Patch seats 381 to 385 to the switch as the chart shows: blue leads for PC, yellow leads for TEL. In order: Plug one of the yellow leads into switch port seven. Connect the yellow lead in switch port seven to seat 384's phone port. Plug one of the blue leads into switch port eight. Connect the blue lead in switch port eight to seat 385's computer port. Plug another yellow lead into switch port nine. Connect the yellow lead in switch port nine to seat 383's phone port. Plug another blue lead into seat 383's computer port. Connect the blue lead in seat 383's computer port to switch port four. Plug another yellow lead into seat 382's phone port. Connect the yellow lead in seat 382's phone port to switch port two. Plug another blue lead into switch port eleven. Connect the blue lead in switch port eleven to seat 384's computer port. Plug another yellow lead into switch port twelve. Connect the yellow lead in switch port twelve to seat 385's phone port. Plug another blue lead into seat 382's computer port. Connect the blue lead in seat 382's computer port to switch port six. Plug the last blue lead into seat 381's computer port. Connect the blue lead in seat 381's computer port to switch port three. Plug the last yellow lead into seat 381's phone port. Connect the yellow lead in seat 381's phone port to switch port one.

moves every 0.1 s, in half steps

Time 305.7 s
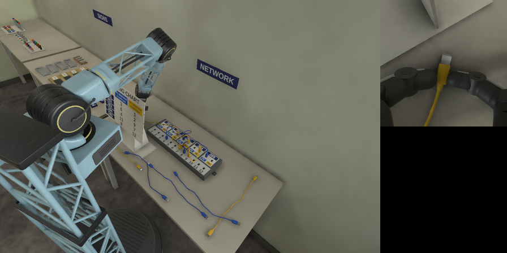C543 R419759531472596498475494597011t500480658i530606671m500514660r470615665e475595481

R504450505495516497500t500509495i500495502m500486492r500493505
R509444517494536494500t500506498i500493504m500491496
R514456520491550492500t500505498i500493504m500492497r500495503
R522472522489554491500t500506497i500494503m500491496
R525488524489552491500t500507496m500490494r500496502
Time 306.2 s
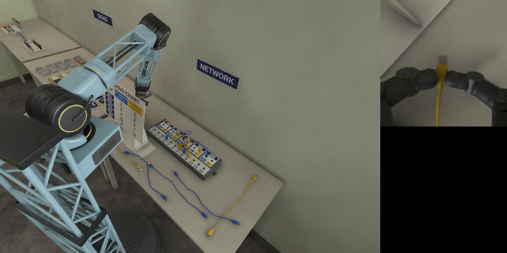C543 R422748534477597501507501600007t500481658i530598675m500512660r470606671e468581483

R529496526490552489500t500508495i500497501m500488493r500496502
R527500525490552489500t500509495m500487492r500496502
R527500530492552490500r500496502
R528502531492554490500t500510495m500486492r500496502
R527504532493554489500r500496502
